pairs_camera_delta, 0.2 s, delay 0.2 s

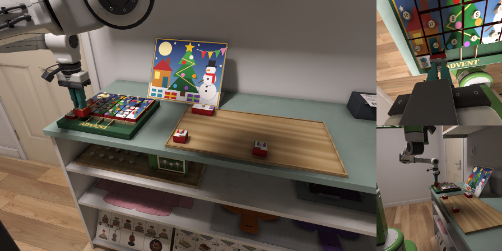R -395 -78 852, -1 85 52, 96 14 -23, 12. Base. Camera 467, 0 -85 -52

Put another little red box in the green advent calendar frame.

position x=+0 y=+19 z=+11 rotation rx=+0.0 ry=+0.0 rz=+0.1 grip=-12 | base forward=+0 left=+0 turn_left=+0.0
